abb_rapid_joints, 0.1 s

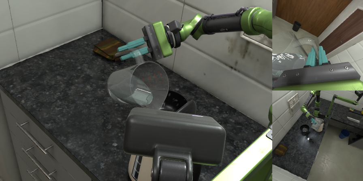R joints -15 5 -27 116 61 86 -14, 420 126 334, 42 87 -25, 66 -10 75, 13. Camera -109 654 830, 51 -57 -64, -70 -71 7
MoveAbsJ [-15.1,5.5,-27.5,115.8,61.0,86.3,-13.8], vmax, fine, tool0;
g_MoveTo 12.7;

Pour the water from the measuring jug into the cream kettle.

MoveAbsJ [-15.1,3.8,-27.3,117.1,61.9,85.7,-16.1], vmax, fine, tool0;
g_MoveTo 0.0;
